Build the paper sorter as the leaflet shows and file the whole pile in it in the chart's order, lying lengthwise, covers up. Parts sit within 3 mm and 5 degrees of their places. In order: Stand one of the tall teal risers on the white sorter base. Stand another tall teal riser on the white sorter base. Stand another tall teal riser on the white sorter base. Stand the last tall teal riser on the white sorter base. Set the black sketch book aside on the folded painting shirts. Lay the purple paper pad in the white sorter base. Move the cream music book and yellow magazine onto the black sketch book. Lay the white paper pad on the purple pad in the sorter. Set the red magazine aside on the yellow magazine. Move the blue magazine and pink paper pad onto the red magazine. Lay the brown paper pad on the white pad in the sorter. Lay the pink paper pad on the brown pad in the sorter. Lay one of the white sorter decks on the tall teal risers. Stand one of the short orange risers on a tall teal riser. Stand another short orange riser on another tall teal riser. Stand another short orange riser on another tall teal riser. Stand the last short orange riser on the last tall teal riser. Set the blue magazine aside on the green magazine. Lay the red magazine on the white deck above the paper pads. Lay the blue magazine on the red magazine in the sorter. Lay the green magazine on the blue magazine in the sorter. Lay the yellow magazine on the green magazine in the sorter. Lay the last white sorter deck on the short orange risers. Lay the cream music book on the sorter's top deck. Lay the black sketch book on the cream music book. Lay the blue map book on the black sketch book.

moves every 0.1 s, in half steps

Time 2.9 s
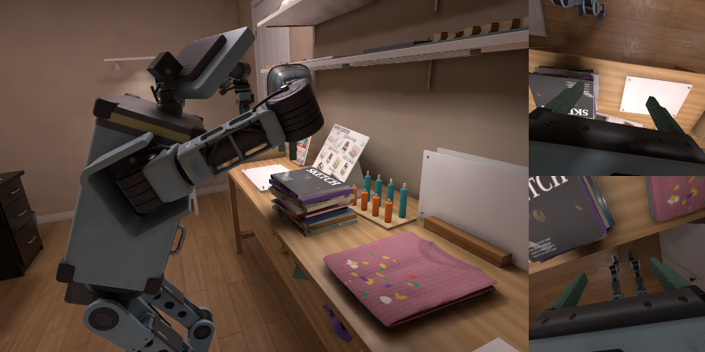C519 R513562478500600500524500403110e513519401 L475549567499600499476500597110e402506589

hold
R500492500e505512504 L498492499e495488496
R498474499501500498500e509526512 L498474499501500498500e490464490
R498458499500500497500e505522516 L498458499e486442485
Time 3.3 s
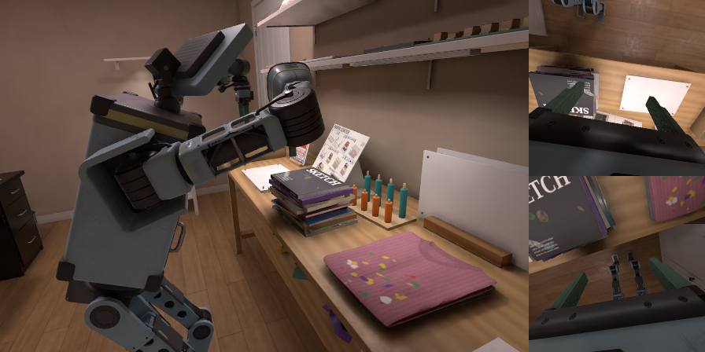C519 R512559478501600501524500403110e514522402 L475546567500600500476500597110e401503588

R498456499e498514519 L498456499e488434483
R500470500e494516518 L500468500e492442487
R502492501499500502500e497532518 L503488502499500502500e500464493
R503506502e501536516 L504504501
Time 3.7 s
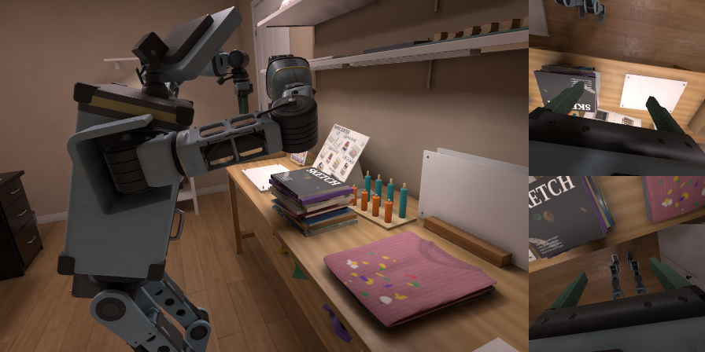C519 R512553478501600500523500403110e514526406 L475539567500600500476500597110e399491585

R504508501499500502500 L502506501499500502500
R500498500
hold
hold
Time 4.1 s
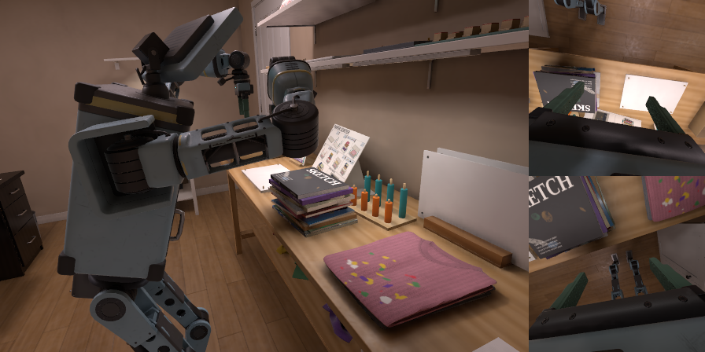C519 R512553477501600500523500403110e514529407 L475539567499600499476500597110e400491585

hold
L500500503
L496500505
L493502510
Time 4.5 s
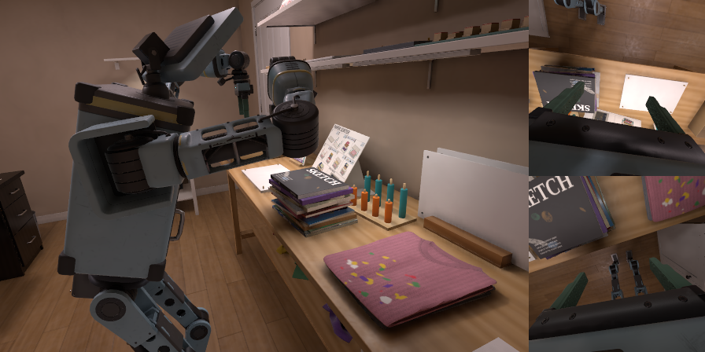C519 R513553478501600500523500403110e514529407 L475539568499600499476501597110e399492585

L488502513498500499500e482508504
L484502518497502498500e476510505
L483504520e475514506
L480508520498502496500e474518508
